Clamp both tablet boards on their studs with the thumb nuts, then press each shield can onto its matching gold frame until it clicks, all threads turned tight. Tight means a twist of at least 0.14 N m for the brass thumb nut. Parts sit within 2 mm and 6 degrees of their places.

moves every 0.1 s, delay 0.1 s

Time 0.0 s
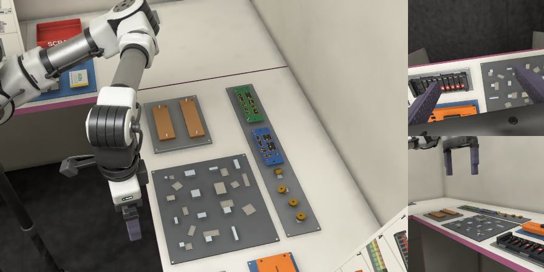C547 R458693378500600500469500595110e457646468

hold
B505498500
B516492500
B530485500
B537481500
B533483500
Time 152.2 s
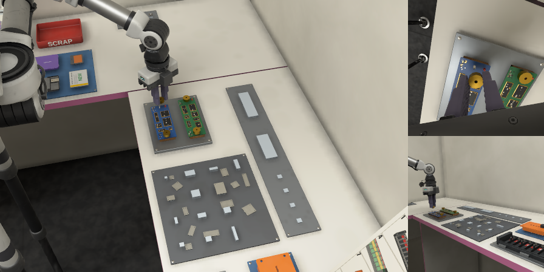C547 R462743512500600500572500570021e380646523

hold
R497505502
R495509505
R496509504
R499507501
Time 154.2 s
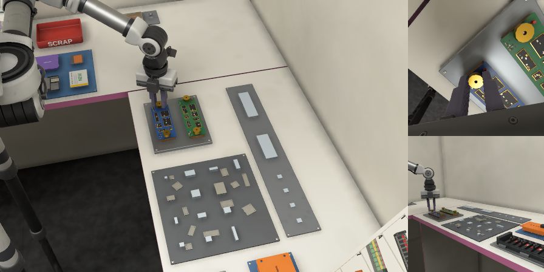C547 R461748513500600500589500455021e379653525

R500501500499558500500
R500501500499558500500
R500501500500558500500
R500501500500559500500
R500501500499559500500
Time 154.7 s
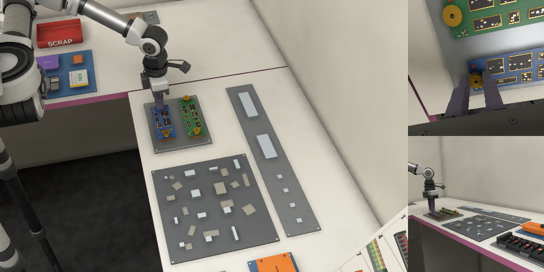C547 R461748513500600500506500400021e378655525

R500501500499558500500
R500501500500558500500
R500501500500558499500
R500501500499558500500
R500501500500558500500
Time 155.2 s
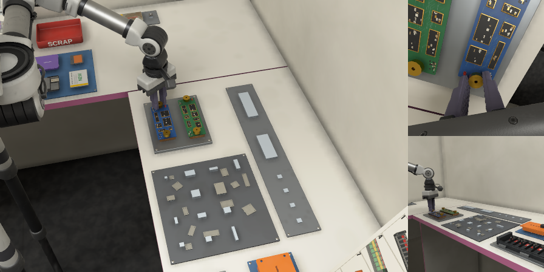C547 R461749513500600500417500444021e377656526

R500501500500558500500
R500501500500558500500
R500501500500558500500
R500501500500558500500
R500501500500558500500
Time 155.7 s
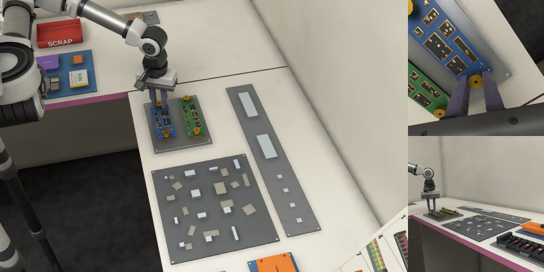C547 R461749513500600500406500533021e377657526

R500501500500559500500e498506501
R500501500500555500500
R500501500500535500500
R500501500500514500500
hold
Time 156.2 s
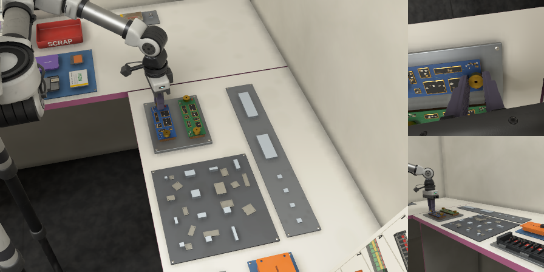C547 R461749513500600500470500595021e376659526

hold
R500501500500500500510
R500500500500500500509
hold
hold
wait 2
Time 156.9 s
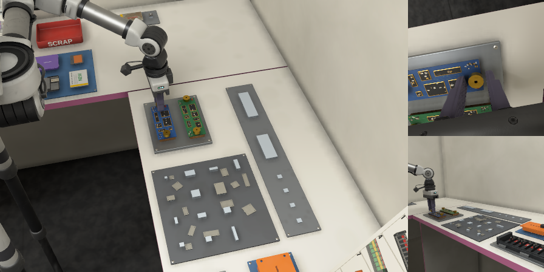C547 R461749513500600500471500596030e376659526

R500500500500498500500
R500500500500487500500
R500500500500475500500
R500500500500460500500
R500500500500449500500
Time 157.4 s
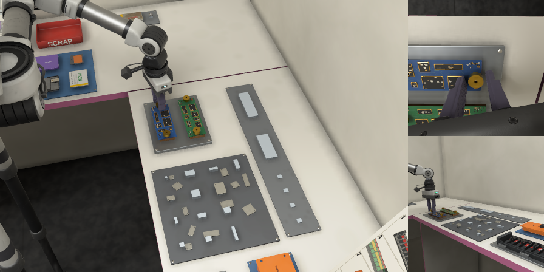C547 R460749513500600500441500581030e376658526

R500500500500443500500
R500500500500442500500
R500500500500442500500
R500500500500442500500
R500500500500442500500
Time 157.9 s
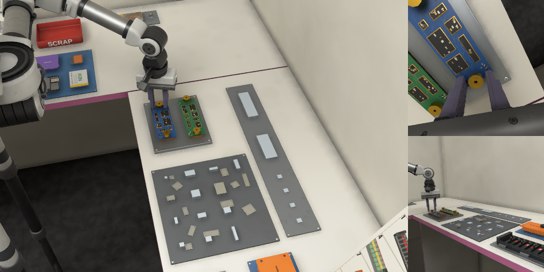C547 R460749513500600500400500501030e377657526

R500500500500442500500
R500500500500442500500
R500500500500442500500
R500500500500442500500e499500500
R500500500500442500500
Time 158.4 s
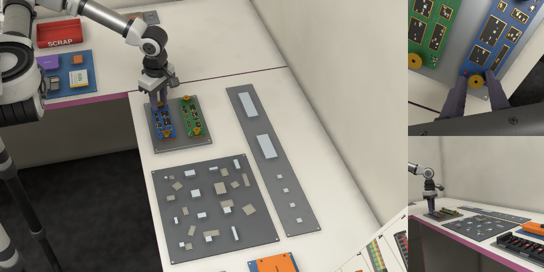C547 R461749513500600500458500409030e378655525

R500500500500442500500
R500500500500442500500
R500500500500442500500
R500500500500442500500
R500500500500442500500
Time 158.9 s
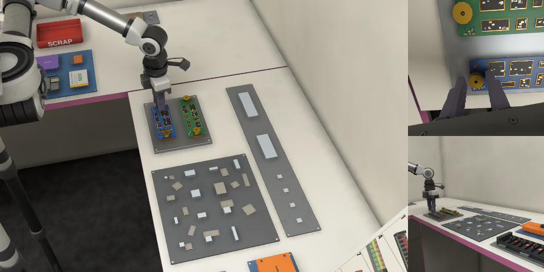C547 R461749513500600500558500419030e378654525

R500500500500442500500
R500500500500442501500
R500500500500442501500
R500500500501443500500e502497499
R500500500501443500500
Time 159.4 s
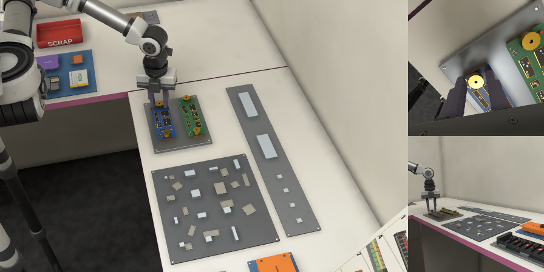C547 R461749513500600500600500499030e379651525

R500500500500442500500
R500500500500445500500
R500500500500465500500
hold
R500500500500498500500
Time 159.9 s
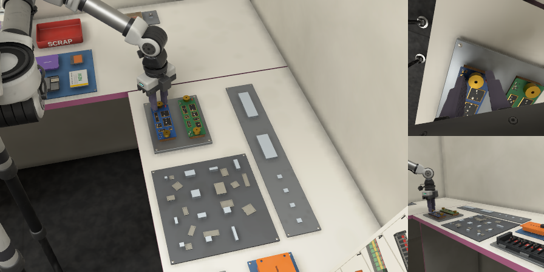C547 R461749513500600500569500573030e380649524

hold
hold
R500500500500500500471
hold
hold
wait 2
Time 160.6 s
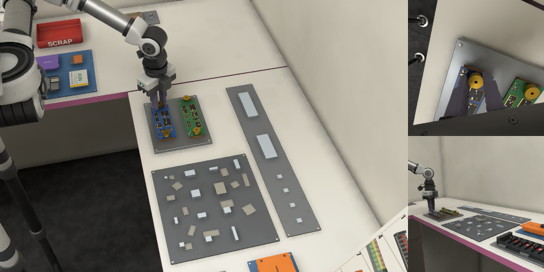C547 R461749513500600500568500573021e380649524

hold
R500500500500503500500
R500500500500513500500
R500500500500526500500
R500500500500541500500
R500500500500552500500
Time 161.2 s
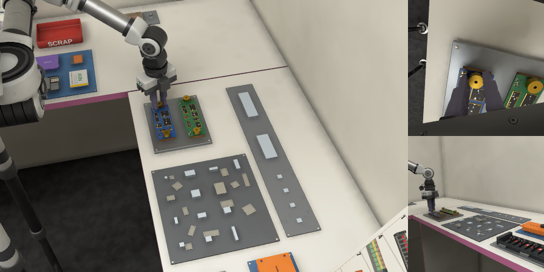C547 R461749513500600500585500553021e380650524

R500500500500557500500
R500500500500558500500
R500500500500558500500
R500500500500558500500
R500500500500558500500e496509502
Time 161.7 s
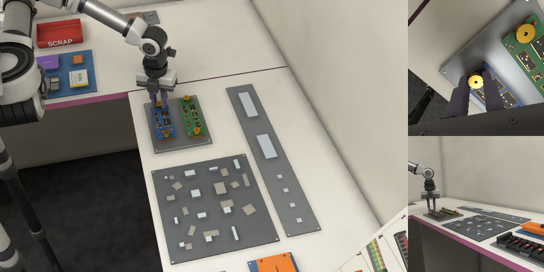C547 R461749513500600500594500465021e379652525

R500500500500558500500
R500500500500558500500
R500500500500558500500
R500500500500558500500
R500499500500558500500
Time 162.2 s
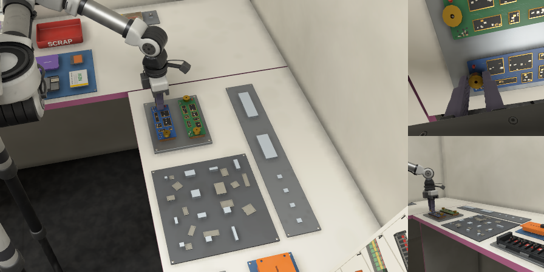C547 R461749513500600500517500401021e378655525

R500499500500558500500
R500499500500558500500
R500499500500558500500
R500499500500558500500
R500499500500558500500
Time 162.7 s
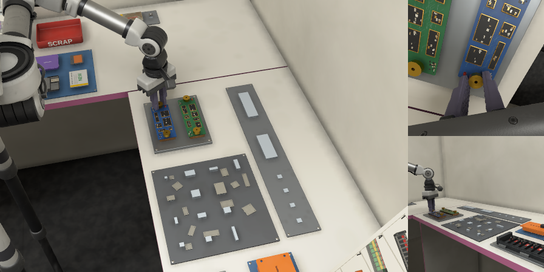C547 R461749513500600500417500444021e377656526

R500499500500558500500
R500499501500558500500e497507501
R500499501500558500500
R500499501500558500500
R500499500500558500500
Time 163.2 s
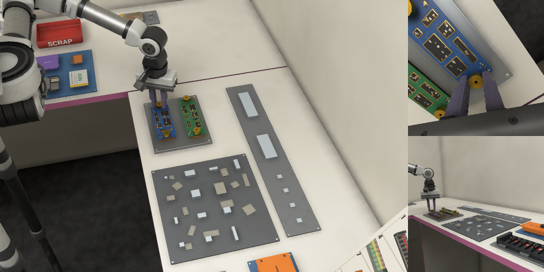C547 R460749513500600500410500544021e376659526

R500499500500558500500
R500499500500554500500
R500499500500535500500
hold
hold
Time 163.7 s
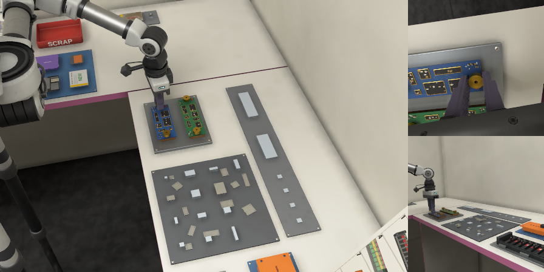C547 R460749513500600500472500596021e376659526

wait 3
R500498500
hold
hold
R501498500500500500510
R501498500500500500509
hold
R499500500
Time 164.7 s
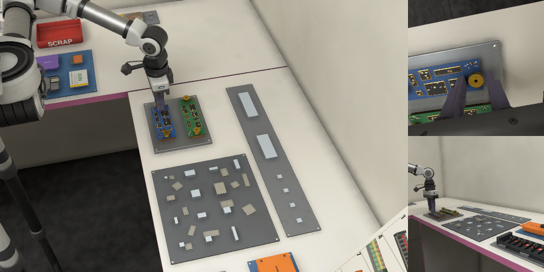C547 R461748513500600500472500596031e376659526

R499501500500494500500
R500501500500482500500
R500500500500467500500
R500500500500453500500
R500500500500445500500
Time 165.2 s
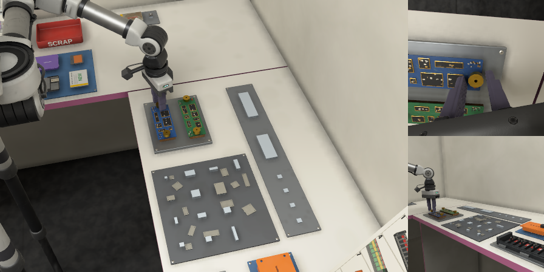C547 R461748513500600500434500575030e376658526

R500500500500443500500
R500500500500442500500
R500500500500442500500
R500500500500442500500
R500500500500442500500
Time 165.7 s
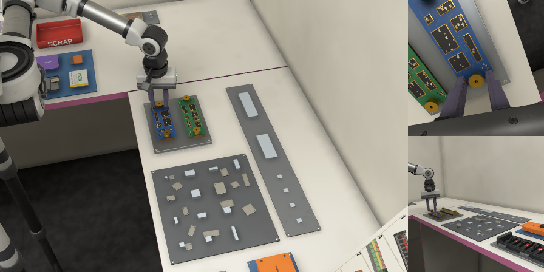C547 R461749513500600500400500491030e377657526

R500500500500442500500e499501500
R500500500500442500500
R500500500500442500500
R500499500500442500500
R500500500500442500500
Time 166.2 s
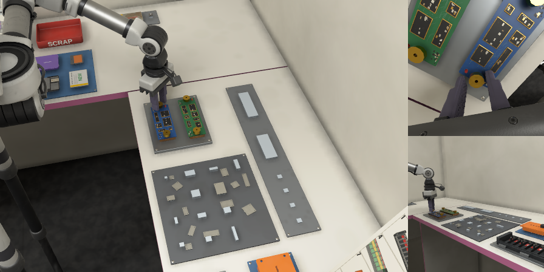C547 R461748513500600500467500405030e377656525

R500500500500442500500
R500500500500442500500
R500500500500442500500
R500500500500442500500
R500500500500442500500
